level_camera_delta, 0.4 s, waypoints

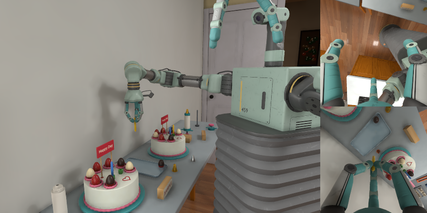R -127 247 1002, 1 100 0, -13 0 -99, 4, tips 0 -10 147, 7 4 146, -10 6 147. L 156 -59 455, 0 100 0, -30 0 95, 142, tips 0 82 147, 71 -41 147, -71 -41 147. Base. Camera 522, 0 18 98, 100 2 0

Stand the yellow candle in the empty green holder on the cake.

R464530348499484501496t500509496i490495494m512492493 L501500499500500500500 B500500500
